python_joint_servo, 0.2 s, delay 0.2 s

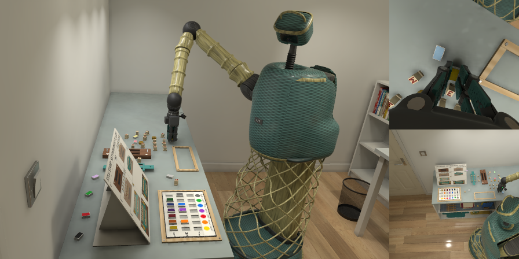R joints 146 48 4 132 -84 -41 67, 512 -373 34, 0 0 -100, 22 98 0, 18. Torso joints 611. Base. Camera 1332 1163 799, -50 -78 -37, -86 50 9
arm.servo_j([2.545, 0.839, 0.064, 2.302, -1.474, -0.712, 1.165])
arm.gripper.move(0.018)
torso.move(0.611)
base.move(0.000, 0.000, 0.000)

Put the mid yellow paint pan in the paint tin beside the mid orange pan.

arm.servo_j([2.593, 0.807, 0.140, 2.310, -1.361, -0.773, 1.156])
arm.gripper.move(0.000)
torso.move(0.612)
